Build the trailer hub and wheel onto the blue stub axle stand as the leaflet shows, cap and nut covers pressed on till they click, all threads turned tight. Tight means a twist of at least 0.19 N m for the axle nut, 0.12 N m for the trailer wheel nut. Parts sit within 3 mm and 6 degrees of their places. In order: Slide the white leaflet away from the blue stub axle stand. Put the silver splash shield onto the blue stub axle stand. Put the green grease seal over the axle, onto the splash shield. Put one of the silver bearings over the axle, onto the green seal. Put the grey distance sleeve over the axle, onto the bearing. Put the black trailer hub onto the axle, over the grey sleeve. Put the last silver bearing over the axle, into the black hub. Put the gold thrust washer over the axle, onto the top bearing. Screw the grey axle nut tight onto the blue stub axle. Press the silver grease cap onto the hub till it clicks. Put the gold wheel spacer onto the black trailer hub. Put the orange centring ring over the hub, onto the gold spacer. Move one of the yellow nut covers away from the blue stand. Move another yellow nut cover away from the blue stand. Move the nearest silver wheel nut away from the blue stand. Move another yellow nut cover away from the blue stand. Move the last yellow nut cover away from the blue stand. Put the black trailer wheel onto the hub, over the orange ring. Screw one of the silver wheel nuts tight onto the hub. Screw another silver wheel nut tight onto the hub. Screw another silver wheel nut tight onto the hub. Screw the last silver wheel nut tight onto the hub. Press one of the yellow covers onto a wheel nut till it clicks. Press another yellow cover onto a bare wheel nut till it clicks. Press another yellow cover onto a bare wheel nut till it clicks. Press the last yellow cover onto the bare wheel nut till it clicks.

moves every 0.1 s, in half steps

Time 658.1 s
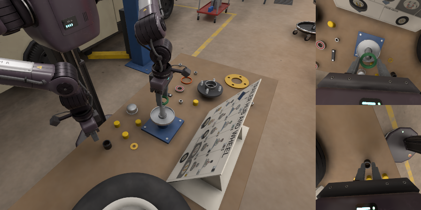C545 R434648348501600500445500584018e373543326 L502628377500600500461500408050e489535447

hold
hold
L498506504
L498518504
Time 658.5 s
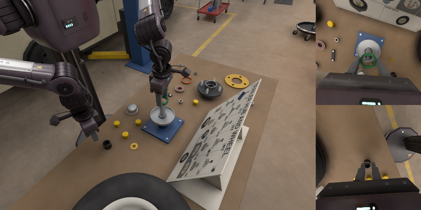C545 R434648348501600500445500584018e373543326 L502629377500600500461500408050e489536447

L498534504
L498548504
L498552504
L500554504
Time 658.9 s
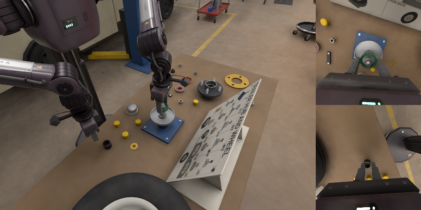C545 R434648348501600500445500584018e373543326 L502639377500600501461500408050e489541446

L500552504
L498550504
L498538504
L498522504
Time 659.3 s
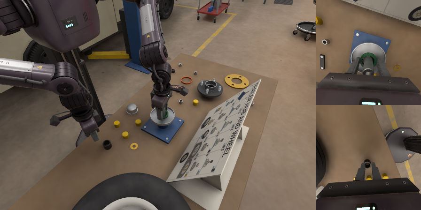C545 R434648348501600500445500584018e373543326 L502649377500600501461500408050e488548444

L498512504
L498508504
L500504504
hold
hold
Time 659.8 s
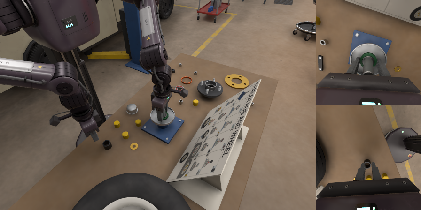C545 R434648348501600500445500584018e373543326 L502651377500600500461500408050e487550444

L498500505500500500514
hold
hold
hold
hold
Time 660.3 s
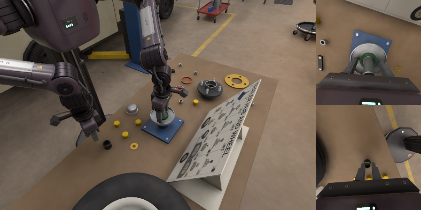C545 R434648348501600500445500584018e373543326 L502651377500600500461500408064e487550444

L498498504
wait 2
L500470504
L500440504
L503412512
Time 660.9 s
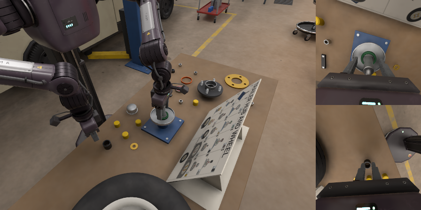C545 R434648347501600500445500584018e373543326 L502645377500600500461500408064e488546445

L505400524500500500504
L516406547e525436546
L525428571500500500506
L536460595
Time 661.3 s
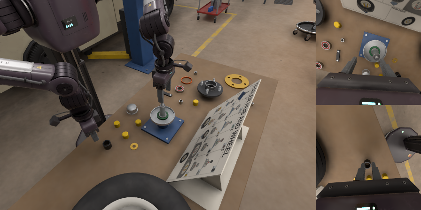C545 R434648347501600500445500584018e373543326 L506626386500600500461500408070e495532457

L542486611
L544512616
L545528615
L542544611e522514582
